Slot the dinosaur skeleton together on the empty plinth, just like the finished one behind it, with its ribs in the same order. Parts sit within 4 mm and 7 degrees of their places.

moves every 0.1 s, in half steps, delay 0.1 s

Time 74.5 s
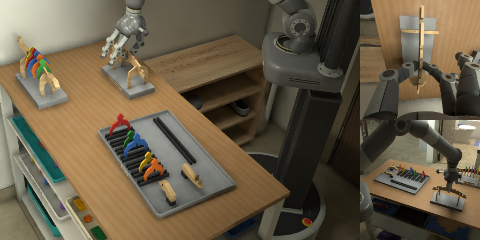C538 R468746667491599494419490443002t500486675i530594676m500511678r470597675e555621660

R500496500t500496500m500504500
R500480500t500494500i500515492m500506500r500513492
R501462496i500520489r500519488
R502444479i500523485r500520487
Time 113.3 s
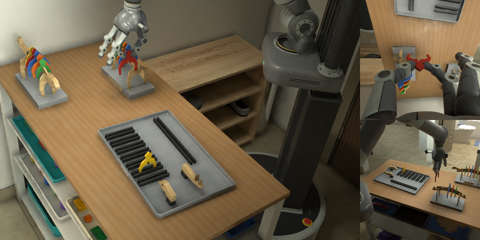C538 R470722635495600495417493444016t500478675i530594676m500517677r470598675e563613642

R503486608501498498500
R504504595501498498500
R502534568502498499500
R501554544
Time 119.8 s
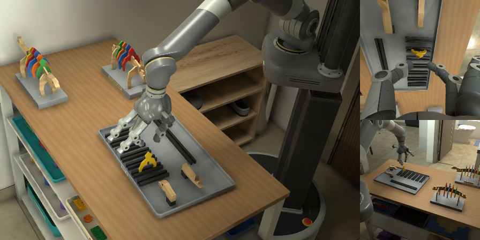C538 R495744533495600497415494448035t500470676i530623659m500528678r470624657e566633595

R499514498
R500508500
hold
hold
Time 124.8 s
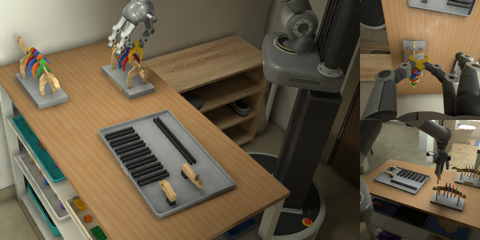C538 R476721648495600496418494443015t500479675i530595676m500517677r470595676e568608649

R494552529500500500500
R497544511
R501528502
R502514499
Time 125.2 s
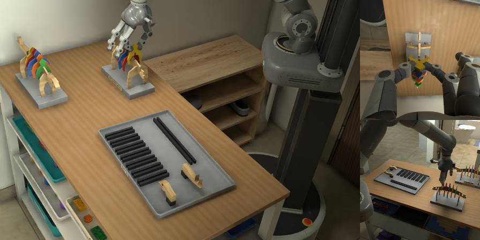C538 R475731656496600496418494443015t500479675i530595676m500517677r470595676e563612652

R502506499
R500502500
hold
hold
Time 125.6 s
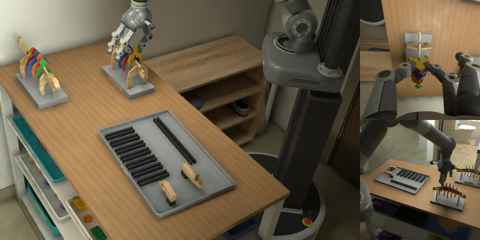C538 R475733656495600496418494443015t500479675i530595676m500517677r470595676e563613652

R499502498
R499506498
R499508498
R500510500
R500510500
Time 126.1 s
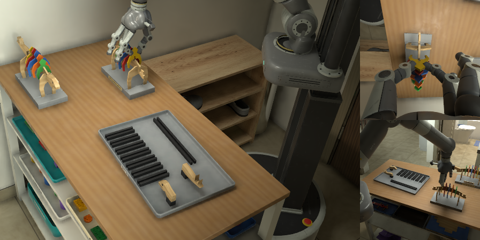C538 R475734656495600496418494443015t500479675i530595676m500517677r470595676e562613652

R500512500
R500514500501500502500
R502514501
R502514501
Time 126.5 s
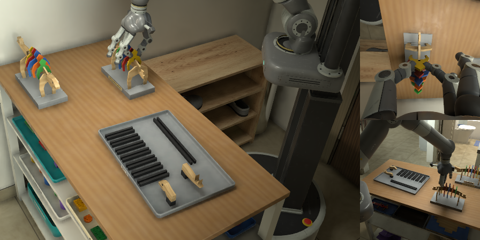C538 R475737656495600497418494443015t500479675i530595676m500517677r470595676e561614652

R500514500
R500510500
R500506500
hold
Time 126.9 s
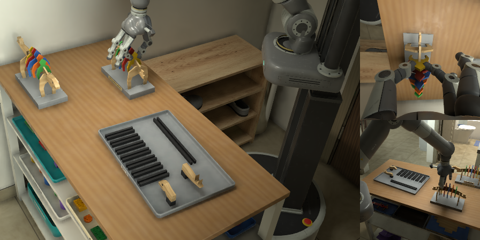C538 R475740656495600497418494443015t500479675i530595676m500517677r470595676e560615653

R500502500
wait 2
Rt500506498m500490497
R500500500t500501500m500499500
Rt500498500m500501500
Rt500497500m500502500
Rt500496500m500503500
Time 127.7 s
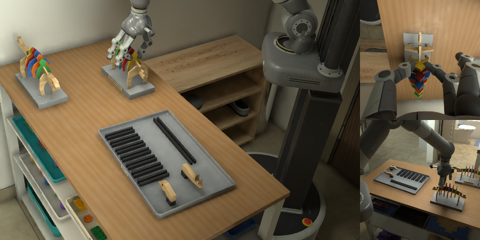C538 R475740656495600497418494443019t500477675i530595676m500519678r470595676e560615653

Rt500494500i500509496m500506500r500508496
Ri500517491m500506500r500519490
R500496500i500517491m500505500r500520488
R500480500t500498501i500516489r500517489
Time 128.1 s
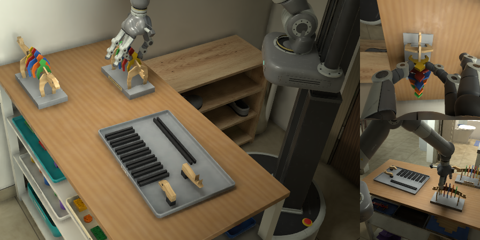C538 R475740656495600497418494443029t500472675i530606671m500525677r470607670e560615653

R502458499i500514489r500512491
R505432494i500511491r500509493
R506418486i500508493r500506495
R514428464t500504499i500503498m500495499r500502498
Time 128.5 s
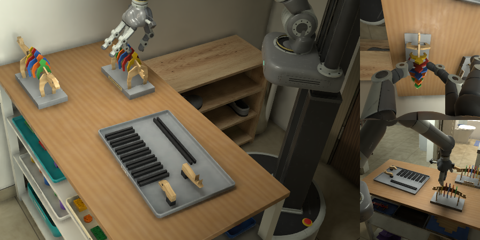C538 R475728655494600497418493443033t500471676i530622659m500526678r470622659e564612652

R524448441499502498500t500502500i500502498m500499501r500502498
R534480419499502496500t500506498i500498502m500493498r500500499
R539508407t500501500i500499500m500501501r500503497
R539524402499502498500r500504496
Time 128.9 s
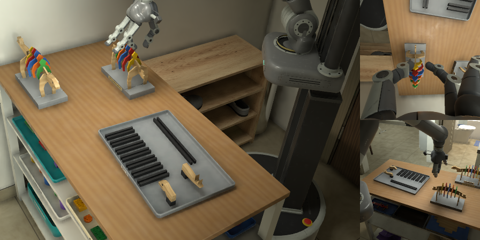C538 R481720641495600496418494443025t500474675i530621660m500522677r470621660e572606648

R543528399498502499500t500498501i500503497r500505496
R544528397498502499500i500503497r500505496
R542528397498502499500i500503497
R542528397i500503497r500501499e508502458
